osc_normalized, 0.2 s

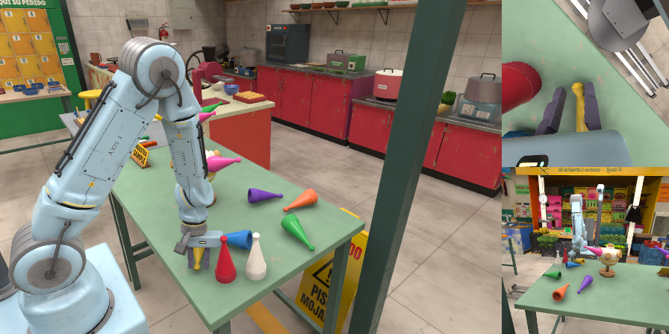R 341 -20 842, -22 -17 -96, -82 56 9, 30. Camera 94 -589 1421, 55 71 -44, 79 -62 -1

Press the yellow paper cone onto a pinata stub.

[-0.005, -0.005, -0.029, 0.000, 0.000, 0.000, 0.17]
